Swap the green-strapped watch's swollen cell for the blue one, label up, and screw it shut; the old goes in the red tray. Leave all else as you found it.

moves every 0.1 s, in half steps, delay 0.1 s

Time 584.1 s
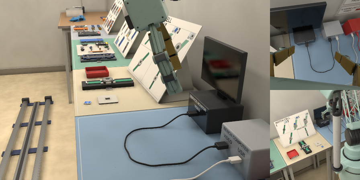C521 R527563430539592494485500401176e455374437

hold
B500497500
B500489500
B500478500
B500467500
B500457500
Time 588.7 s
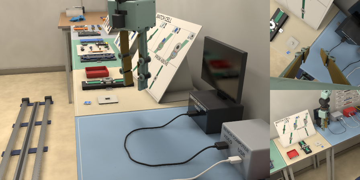C521 R499574463504600502570499429054e458381430

R453510611500472506500
R453510609500472506500
R453512611500474506500
R455512610501474504500
R455510610501476501500
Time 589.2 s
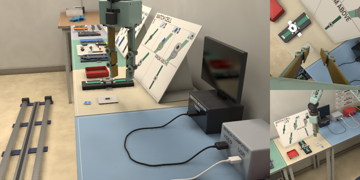C521 R487576492500600499585500448054e451387449

R455510610501476501500
R455510610503478500500
R456512606504480502500
R463508586506484500500
R473508566506488500500
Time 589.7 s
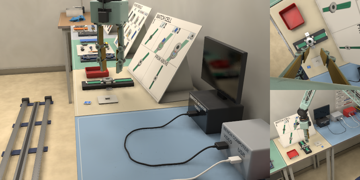C521 R475579521500600498594499467054e440396468

R487502536
hold
hold
hold
R500502500
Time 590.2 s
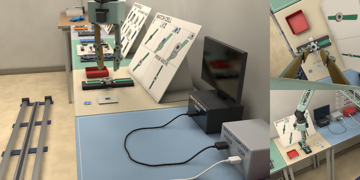C521 R473579526500600500595500469054e439397470

hold
hold
hold
R496518504
R491538508500498500500
R491552511
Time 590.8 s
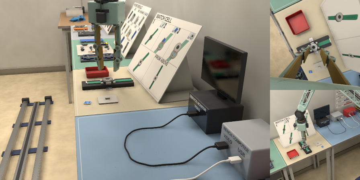C521 R473580526500600500595500469054e439397471

R494546508
R497534503
R499522501
R500508500
hold
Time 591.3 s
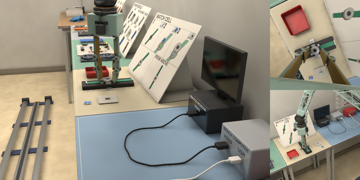C521 R472591527500600500595500470054e441405477

hold
R500500500500500500480
hold
hold
hold
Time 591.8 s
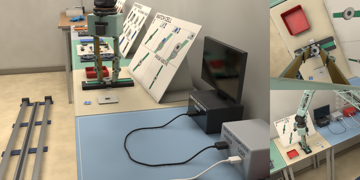C521 R472591528500600500595500470043e441405477

hold
hold
hold
hold
R500500500500466500500
R500500500500432500500
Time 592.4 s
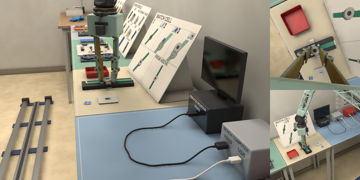C521 R472591528500600500596500472042e441405477

R500500500500414500500
R500500500500414500500
R500500500500416500500
R500500500500416500500
R500500500500416500500
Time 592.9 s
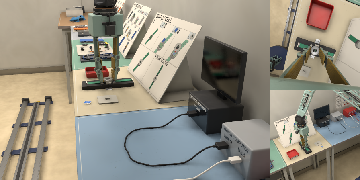C521 R472591528500600500589500545042e441405477

R500500500500416500500
R500500500500416500500
R500500500500416500500
R500500500500416500500
R500500500500416500500
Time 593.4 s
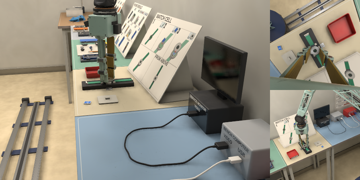C521 R472591528500600500525500597042e441405477

R500500500500416500500
R500500500500416500500
R500500500500416500500
R500500500500416500500
R500500500500416500500
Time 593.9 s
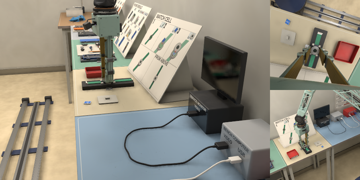C521 R472591527500600500451500587042e441405477

R500500500500416500500
R500500500500416500500
R500500500500416500500
R500500500500416500500
R500500500500416500500
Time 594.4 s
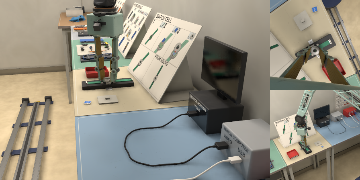C521 R472591527500600500407500536042e441405477

R500500500500416500500
R500500500500416500500
R500500500500416500500
R500500500500416500500
R500500500500416500500
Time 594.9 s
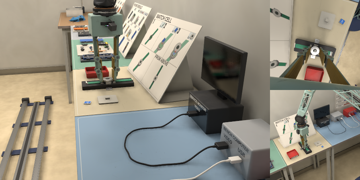C521 R472591527500600500408500462042e441404477

R500500500500416500500
R500500500500416500500
R500500500500416500500
R500500500500414500500
R500500500500416500500
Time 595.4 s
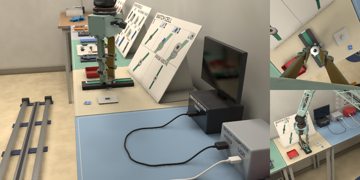C521 R472591527500600500460500408042e441404476

R500500500500416500500
R500500500500416500500
R500500500500416500500
R500500500500416500500
R500500500500416500500
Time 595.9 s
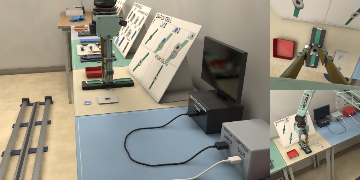C521 R472591527500600500535500406042e441404476

R500500500500426500510
R500500500500456500508
hold
hold
R500500500500512500500
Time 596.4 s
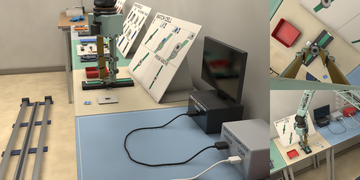C521 R472591527500600500571500429051e441405477

R500500500500542500500
R500500500500570500500
R500500500500584500500
R500500500500586500500
R500500500500586500500
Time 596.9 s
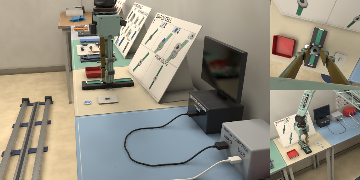C521 R472591527500600500528500404051e441405476

R500500500500584500500
R500500500500584500500
R500500500500584500500
R500500500500584500500
R500500500500584500500
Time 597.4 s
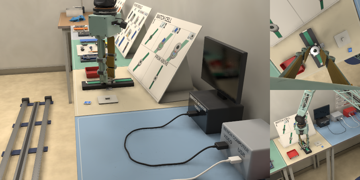C521 R472591527500600500446500416051e441404476

R500500500500586500500
R500500500499586501500
R500500500499584501500
R500500500500584500500
R499500499500584500500
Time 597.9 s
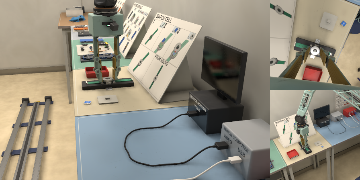C521 R472591527500600500405500470051e441405477

R500500500500584500500
R500500500500584500500
R499500501500584500500
R500500500500584500500
R500500500500586500500
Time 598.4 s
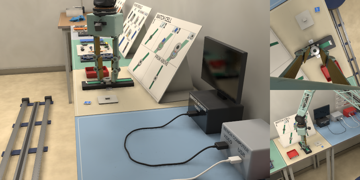C521 R472591528500600500414500551051e441404477

R500500500500584500500
R500500500500584500500
R500500500500582500500
R500500500500558500500
R500500500500524500500
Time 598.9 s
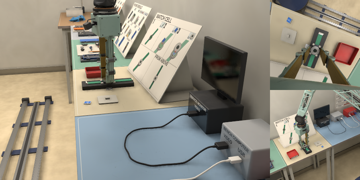C521 R472591527500600500465500594051e441404477

hold
R500500500500498500482
hold
hold
hold
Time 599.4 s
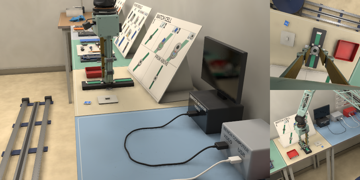C521 R472591527500600500469500595043e441404477

hold
hold
R500500500500498500500
R500500500500474500500
R500500500500440500500
R500500500500420500500
